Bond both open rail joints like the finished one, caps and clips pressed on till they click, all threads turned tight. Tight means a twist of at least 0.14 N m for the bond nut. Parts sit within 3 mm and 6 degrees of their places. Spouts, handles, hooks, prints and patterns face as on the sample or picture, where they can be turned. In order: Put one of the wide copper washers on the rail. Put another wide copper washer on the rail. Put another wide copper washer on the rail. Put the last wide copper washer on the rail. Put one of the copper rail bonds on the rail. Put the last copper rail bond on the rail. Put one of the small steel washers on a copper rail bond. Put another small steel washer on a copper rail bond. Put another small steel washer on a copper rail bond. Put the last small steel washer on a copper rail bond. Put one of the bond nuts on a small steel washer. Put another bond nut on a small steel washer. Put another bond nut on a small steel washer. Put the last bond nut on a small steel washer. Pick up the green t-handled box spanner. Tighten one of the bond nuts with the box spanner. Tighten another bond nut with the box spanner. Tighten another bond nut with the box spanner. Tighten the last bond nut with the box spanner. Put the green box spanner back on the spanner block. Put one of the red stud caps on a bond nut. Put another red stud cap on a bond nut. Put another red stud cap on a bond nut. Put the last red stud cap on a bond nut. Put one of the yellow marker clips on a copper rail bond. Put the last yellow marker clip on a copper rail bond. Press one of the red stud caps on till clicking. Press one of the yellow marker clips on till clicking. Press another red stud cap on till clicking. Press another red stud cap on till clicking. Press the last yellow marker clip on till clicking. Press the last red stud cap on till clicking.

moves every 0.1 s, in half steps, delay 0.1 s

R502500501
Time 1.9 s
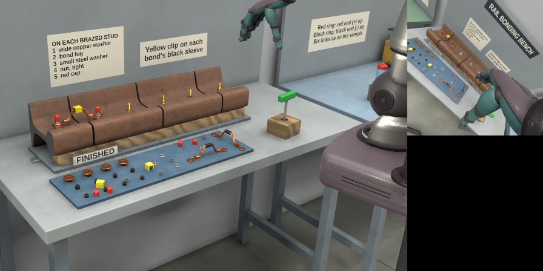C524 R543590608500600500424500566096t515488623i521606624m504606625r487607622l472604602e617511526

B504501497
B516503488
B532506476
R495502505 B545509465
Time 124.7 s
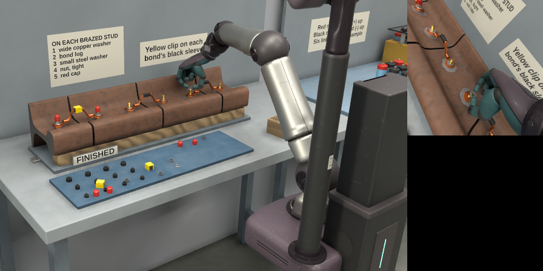C524 R497656689500600500407500538007t517528607i519556609m507544568r490541560l479540555e549593598

R502522501e491504502
R500514500e492504500
R501506498e492502498
hold
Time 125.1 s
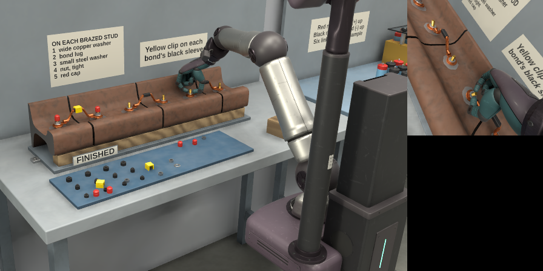C524 R497659690500600500407500538007t517528607i519556609m507544568r490541560l479540555e548594599

hold
hold
Rt500501499i500497498
Ri500499500
Rt500499500i500501500
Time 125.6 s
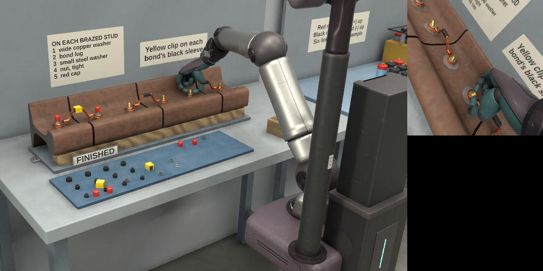C524 R497660689500600500407500538007t517528607i519556608m507544568r490541560l479540555e548594599

Rt499496500i500503500
Rt499494501i499506500
Rt499490501i498515499m500500503r500500502l500500502
Rt500496499m500499504r500499504l500500503
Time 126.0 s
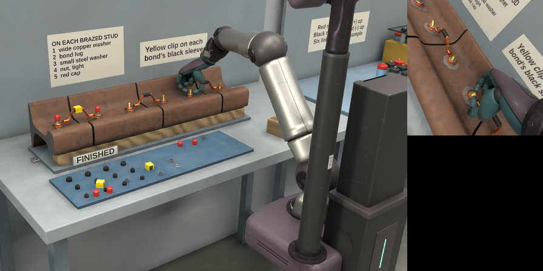C524 R497660689500600500407500538012t516525607i518559609m507544568r490541560l479540555e548594599

Rt500500499m500500505r500499504
Rr500499503l500500502
Rr500500502
Rl500500501
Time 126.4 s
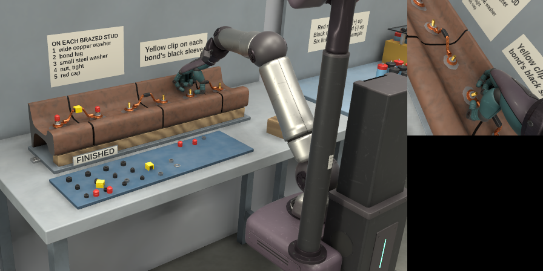C524 R497660689500600500407500538021t516521607i517572608m507544573r490540565l478540558e548594599

Rm500500501r500500501
Rl501500501
hold
Rl500499501
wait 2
R502480499t500502500i500499500
R501460496t501504499i501496499m500500497r500501498l501501498
R501438482502498501500t500501500i500499500m499500500r500501500l501500500
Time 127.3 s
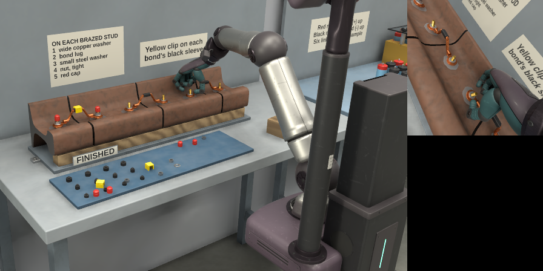C524 R497658689500600499407500538020t516523607i517571608m507544574r490540566l478539560e548594599

R500428463502494501500t500503499i500497499m500500499r500500499l501500499
R498438427500492500500t500499500i500499500m500500501r500500501l500500501
R495458399500490500500t500502499i500497499m500500499r500500499l500500499
R493482378500490500500t500499500i500500501m500500501r500500501l500500501
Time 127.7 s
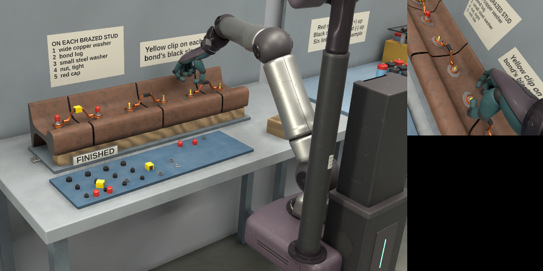C524 R496648682500600500406500535017t517525606i517569607m506544573r490540565l479539559e550590594

R493498369500490500500t500502500i500498500m500500499r500500499l500500499
R494512367498490499500t501500501i500501501m500500501r500500501l500500501
R494522367498490499500
R493528369500490500500
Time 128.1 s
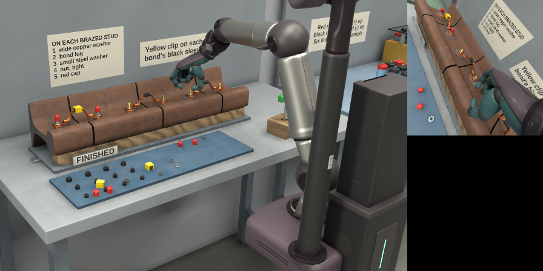C524 R495648661500600500405500530015t517526606i517568607m506544573r490540565l479539559e557581579

R493532369500490500500
R492534371500490500500
R492538371498490499500
R494540374500490500500
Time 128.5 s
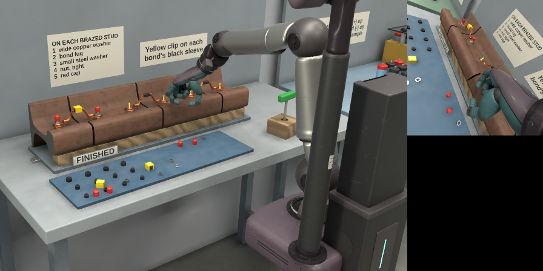C524 R493653639500600500403500524016t517525607i517569608m506544574r490540566l479539560e567577567

R494542374500490500500
R495544376500490500500
R495546376500488500500
R496550382500490500500
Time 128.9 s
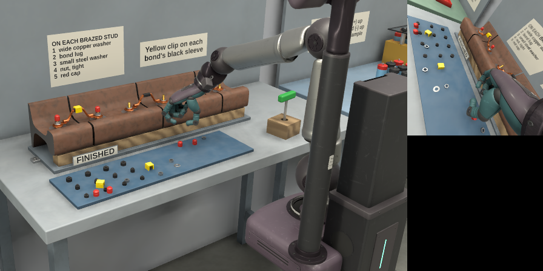C524 R492661618500600500402500519016t517525607i517569608m506544574r490540566l479539560e576575559

R495550391498490499500
R496548418
R498542449500496500500
R501528475
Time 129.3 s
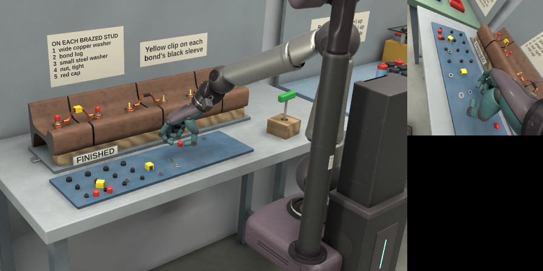C524 R491669601500600500401500514016t517525607i517569608m506544574r490540566l479539560e581575556

hold
hold
R502500501
hold
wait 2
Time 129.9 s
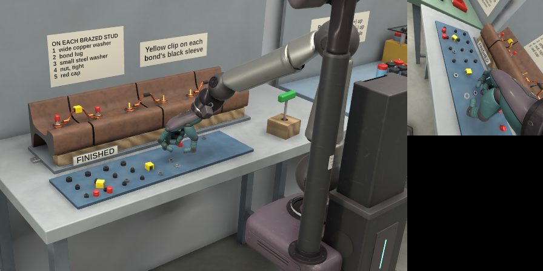C524 R490672599500600500401500513016t517525607i517569608m506544574r490540566l479539560e581575557

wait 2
R500516500
R499532502
R499548502498500499500
R499552502
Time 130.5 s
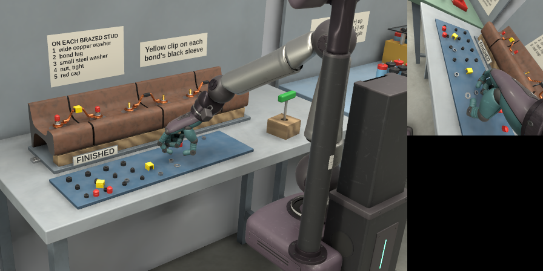C524 R490675600500600500401500513016t517525607i517569608m506544574r490540566l479539560e580575557

R499546502
R502536501
R504522501
hold
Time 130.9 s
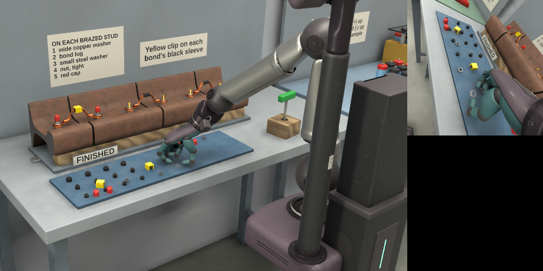C524 R490682600500600499401501513016t517525607i517569608m506544574r490540566l479539560e574575560

R502502501
hold
hold
Rt500505500i500495501
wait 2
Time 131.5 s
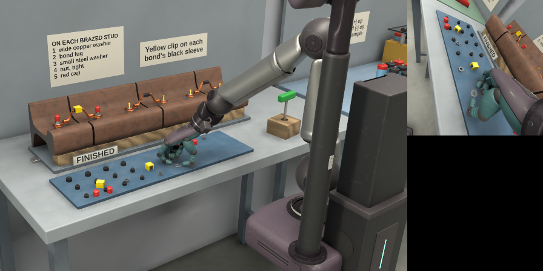C524 R490683600500600500401500513015t517526607i517568607m506544574r490540566l479539560e573576560

Rt500502500i501495500
Ri501495500
Rt500497500i501495500
Rt500496500i500495500
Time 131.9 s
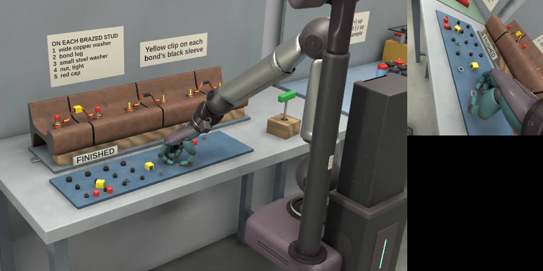C524 R490683600500600500401500513008t517531607i518563608m506544574r490540566l479539560e573576560

Ri500495500
Ri500495500
Ri501495500
Ri501495500
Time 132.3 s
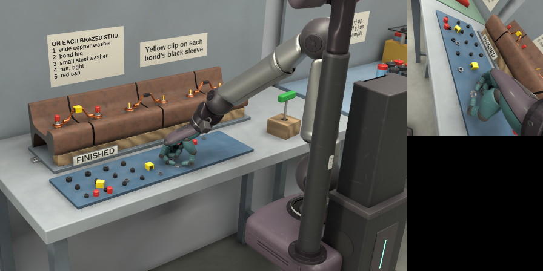C524 R490683600500600500401500513009t517527607i518558608m506544574r490540566l479539560e573576560

Ri501495500
Ri500495500
Rt500503499i500499499
Rt500506498i500497498m500500497r500500497l500500497
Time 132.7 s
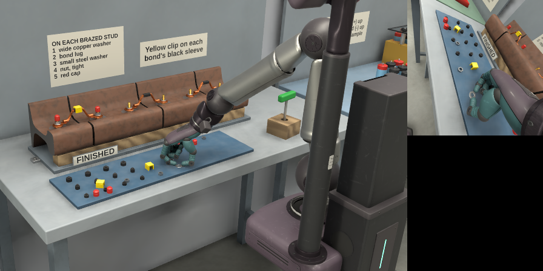C524 R490683600500600500401500513008t517526607i519554608m506544574r490540566l479539560e573576560

R504502499l501500497
Rt500504498i501496498m500500497r500500497
Rm500500497r500500497l501501498
Rm500500497r500500497l500500498
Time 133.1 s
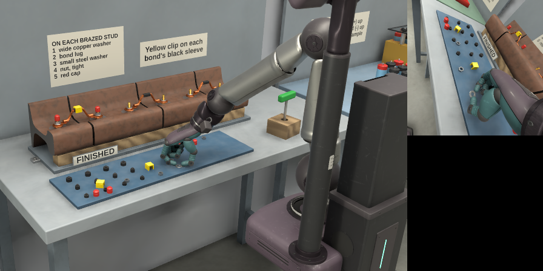C524 R490683600500600500401500513006t517529607i518556608m506544571r490540563l479539557e573575560

hold
Rm500500497r500500497l500500498
hold
hold
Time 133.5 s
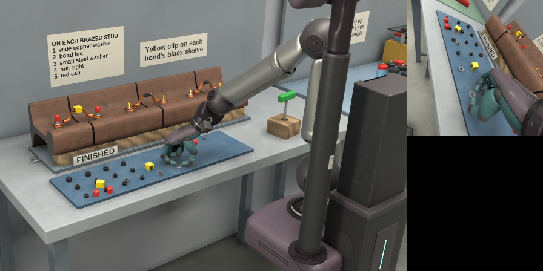C524 R490683600500600500401500513006t518529607i519557608m506544567r490540560l479540554e573575560

R501494498m500500498r499501499l500501499
R502482501500502500500
R503460511499508502500
R510440530499518502500r500501499l500501499
R519426557500528500500
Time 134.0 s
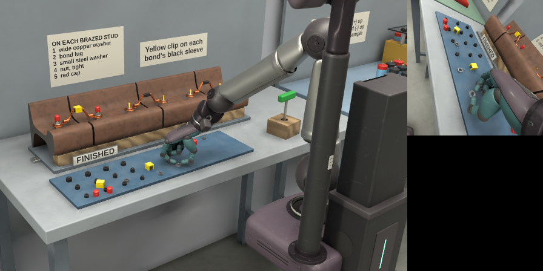C524 R490681600500600499401500514006t518529607i519557609m506544565r490541558l478541553e575575559

R529422583500536500500
R533428605500540500500
R538434617500542500500
R539442621501542498500
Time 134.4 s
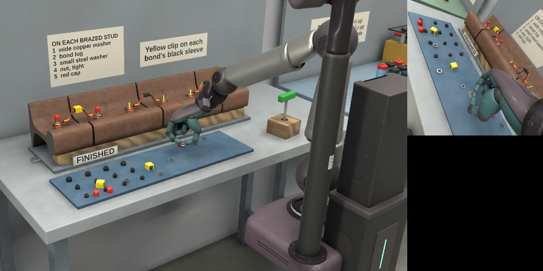C524 R494668612499600499405500532006t518529607i519557609m506544565r490542557l478542552e581575557

R540448623501542498500
R542454626501542498500
R541458628500542500500
R543460628502542501500
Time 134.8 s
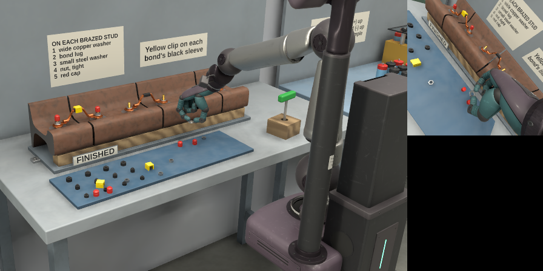C524 R500659632500600499416501554006t518529607i519557609m506544565r490542557l478542552e578575558

R543462628502542501500e450508530
R543466628502542501500
R541468628500542500500
R541470628500542500500
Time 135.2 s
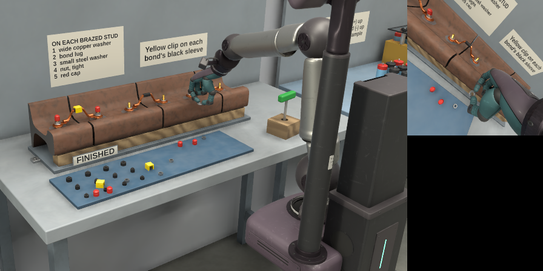C524 R507653654500600499431500573006t518529607i519557609m506544565r490542557l478542552e571576563

R542474630501542498500
R542476630502542499500
R542480630502542499500
R544486631502542501500
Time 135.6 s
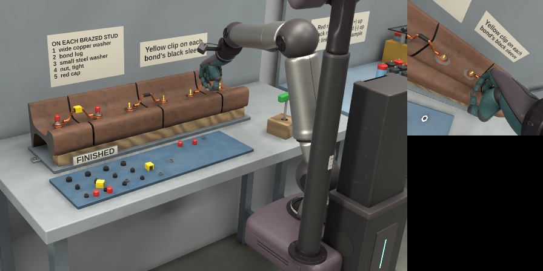C524 R513649676500600499451501587006t518529607i519557609m506544565r490542557l478542552e560580572

R542492630502542501500
R542504624500540500500
R535516612500536500500
R527532580500528500500
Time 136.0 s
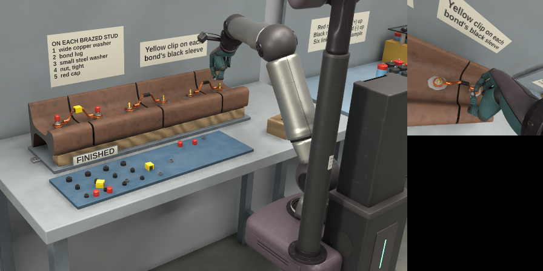C524 R520647698500600499473501596006t518529607i519557609m506544565r490542557l478542552e550587586

R516538546502518501500
R508530517502510501500
Rt499502498r500501500
R502506501
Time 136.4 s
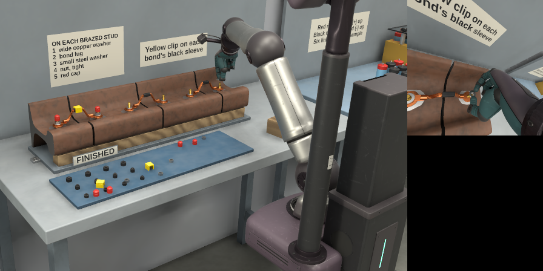C524 R523653708500600499486501599006t518529607i519557609m506544565r490542557l478542552e546593595

hold
R502500499
R502498499
hold
hold
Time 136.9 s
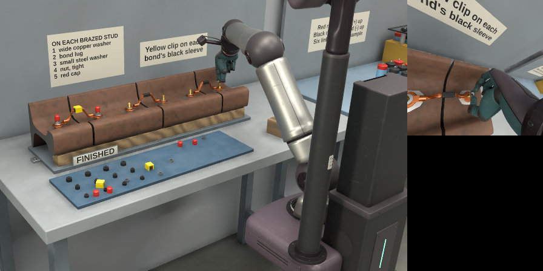C524 R524653708500600499487501599006t517529607i519557609m506544565r490543557l478542552e545593595

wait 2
R506508502
R510516503e493506504
R510524503
R506526502
R502524501
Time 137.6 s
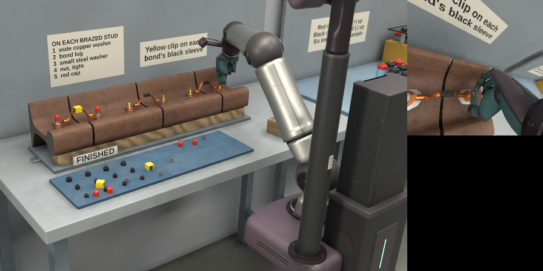C524 R525656709500600499487501599006t517529607i519557609m506544565r490543557l478542552e545594595

R501520498
R501512498
R501506498
hold
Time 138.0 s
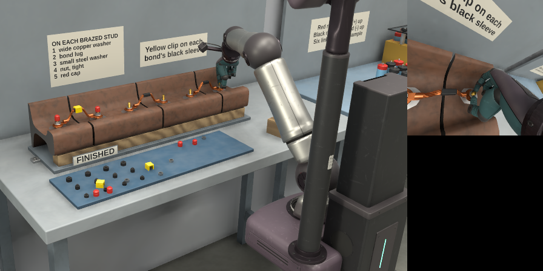C524 R525659709500600499487501599006t517529607i519557609m506544565r490543557l478542552e544594596

Ri501494496
hold
hold
Rt500501499i501497498
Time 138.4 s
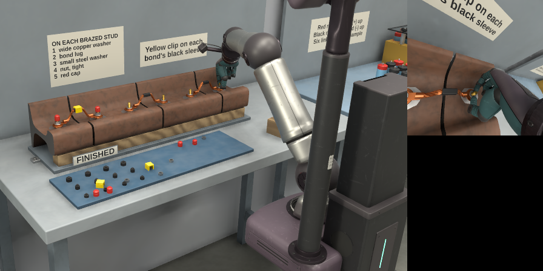C524 R525660709500600499487501599006t517529607i519557608m506544565r490543557l478542552e544594596

Rt500501500i500500501
Rt500498500i500502500
Rt499495500i499505500
Rt499490499i498514499m500500502r500500502l500500501
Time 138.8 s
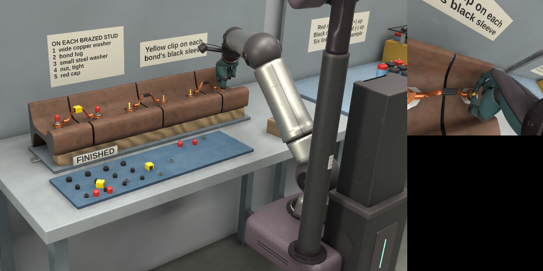C524 R525660709500600499487501599006t517529607i519557609m506544565r490543557l478542552e544594596

Rt499494499i498513499m500499506r500500503l500498504
Rt500498499m500500506r500498506l500499503
Rt500501500m500500506l501498505
Rm500500504r500500502l501499504
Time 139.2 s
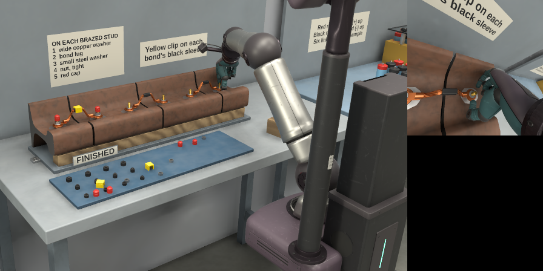C524 R525660709500600499487501599021t516521606i517571608m506543570r490542561l478540555e544594596

Rr500500502l501499503
Rr500500502
Rm500500501l500500501
hold
Rr500499501
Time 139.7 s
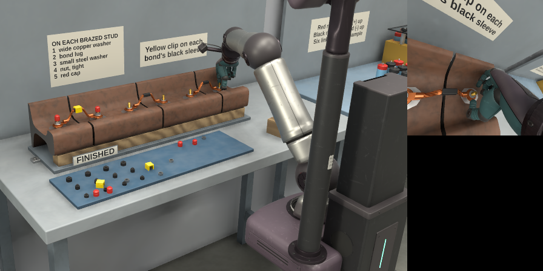C524 R525660709500600499487501599020t516522606i517572608m506543574r490541565l478539560e544594596

R502494499t501505500i501495500
R502478499t500502499i500498499m500500499r500499500l501500499
R502456494t500504500i500496500m500501500l501500500
R495434474t500501500i500499500m500500499
R488422447502502501500t500502501i500498501m500500501
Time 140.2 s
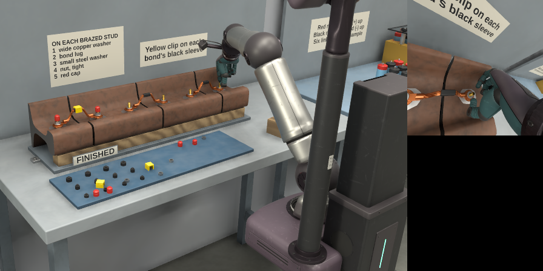C524 R525656709500600500487500599015t517526606i517568607m506544574r490540566l479539559e544594595

R481428412t500500499i500498500m499500500r500501500
R477442388t500499500i500499500m500500501
R474462372500502500500t501500500
R473478366498502499500
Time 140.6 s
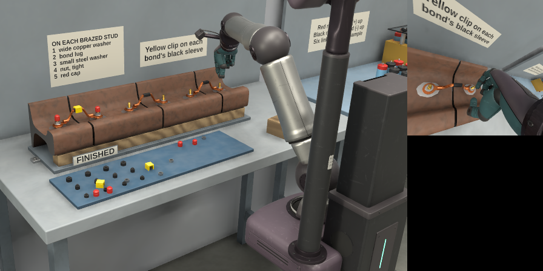C524 R521644695499600501488499599014t517526606i517567608m506543574r490540566l479539559e547587583

R472496363t500501500
R472510363498502499500
R471526367
R474542372498502499500
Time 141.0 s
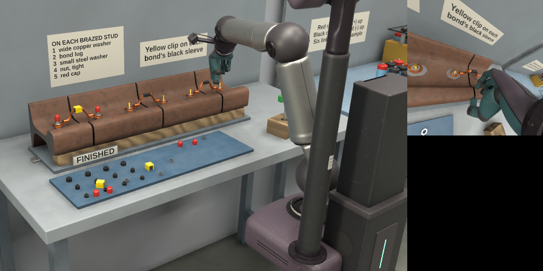C524 R516644672499600500489500599013t517527606i517567608m506543574r490540566l479539559e554580565

R477564383e550486448
R480584395500502500500
R483600418500502500500
R488608440
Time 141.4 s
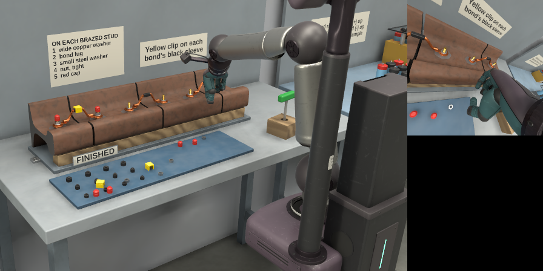C524 R512655653500600500490500600013t517527606i517567608m506543574r490540566l479539559e564577555

R495598467498502499500
R499576483
R502546494
hold
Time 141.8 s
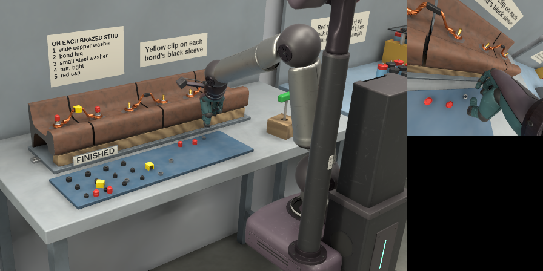C524 R510670647500600500491500600013t517527606i517567608m506543574r490540566l479539559e559578553

hold
hold
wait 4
R502514501502498501500
R504532501502494501500
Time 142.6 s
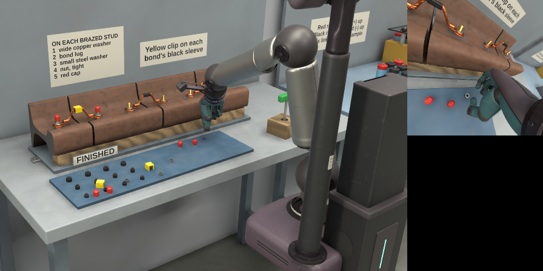C524 R510672647500600500491500600013t517527606i517567608m506543574r490540566l479539559e557579553

R504548501
R504552501500494500500
R504544501
R502534499
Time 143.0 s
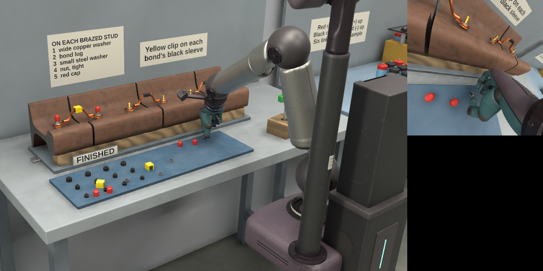C524 R510679647500600500488500599013t517527606i517567608m506543574r490540566l479539559e553580555

R502520499
hold
hold
Ri500501500
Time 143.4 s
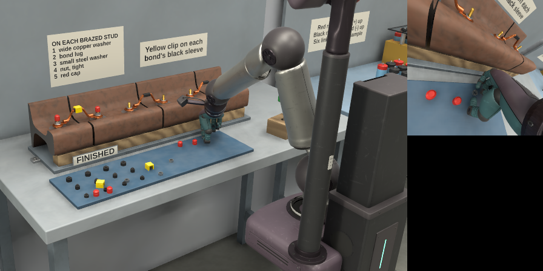C524 R511683647500600500487500599013t517527606i517567607m506543574r490540566l479539559e551581556

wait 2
Rt500505500i500496501
hold
Ri500495500
Ri501495500
Rt500501500i500495500
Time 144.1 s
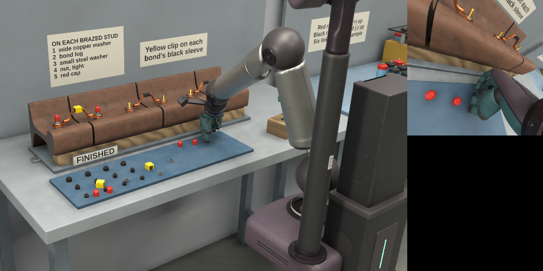C524 R511683647500600500487500599007t517531606i518563608m506543574r490540566l479539559e551581556

Rt500498500i500499500
Rt501501499i501497499m500500499r500500499l500500499
Rt501503498i501496498m500500497r500500497l500500497
hold
